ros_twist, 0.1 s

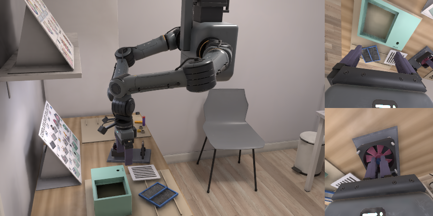R 423 -1 886, 0 0 -100, -32 -95 0, 14. L 455 370 1038, 0 0 -100, 17 -98 0, 94. Base. Camera 582 1425 1653, -24 -90 -36, -97 24 2

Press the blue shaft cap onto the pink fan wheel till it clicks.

right_twist: {linear: {x: 0.000, y: 0.000, z: -0.014}, angular: {x: 0.00, y: 0.00, z: 0.00}}
right_gripper: {position: 0.000}
left_twist: {linear: {x: 0.000, y: 0.000, z: 0.000}, angular: {x: 0.00, y: 0.00, z: 0.00}}
left_gripper: {position: 0.094}
cmd_vel: {linear: {x: 0.000, y: 0.000}, angular: {z: 0.00}}
